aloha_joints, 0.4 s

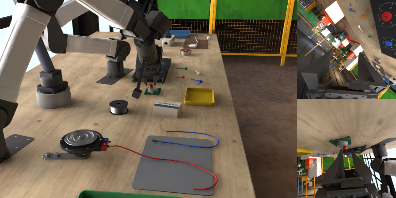R joints 62 32 93 17 62 -30, 248 179 33, -15 71 -69, -98 -21 0, 25. L joints -61 -76 146 53 54 22, 218 350 168, 85 31 -43, -53 59 -61, 75. Camera 583 -707 369, -33 86 -38, 93 36 -1
[-1.062, -1.333, 2.545, 0.919, 0.940, 0.387, 1.00, 1.081, 0.551, 1.622, 0.293, 1.086, -0.528, 0.33]

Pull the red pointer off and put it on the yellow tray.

[-1.062, -1.333, 2.545, 0.919, 0.940, 0.387, 1.00, 1.074, 0.559, 1.619, 0.294, 1.079, -0.528, 0.02]
